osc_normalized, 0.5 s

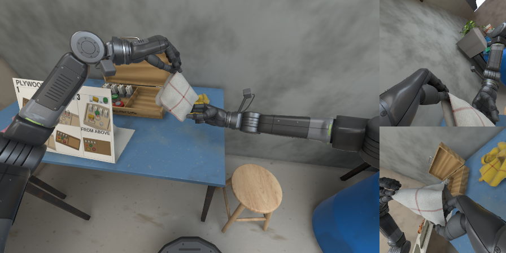R 520 5 201, -31 95 12, 90 33 -28, 23, tips 15 28 124, 24 66 126, 6 66 125, -10 40 66, -21 39 60. L 560 40 347, 26 -59 -76, -30 70 -65, 0, tips 15 -40 126, 22 -52 126, 4 -50 127, -13 -47 122, -28 -49 109. Base. Head 0 42. Camera 115 0 561, 69 0 -73, 0 -100 0

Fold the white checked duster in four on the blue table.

[-0.074, 0.093, -0.003, 0.000, 0.000, 0.000, 0.51, 0.000, 0.000, 0.000, 0.000, 0.000, 0.000, 0.000, 0.000, 0.000, 0.000, 0.000, 0.000, 0.000, 0.000, 0.000, 0.000, 0.000, 0.000, 0.000, 0.000, 0.000, 1.00, 0.000, 0.000, 0.000, 0.000, 0.000, 0.000, 0.000, 0.000, 0.000, 0.000, 0.000, 0.000, 0.000, 0.000, 0.000, 0.000, 0.000, 0.000, 0.000, 0.000]
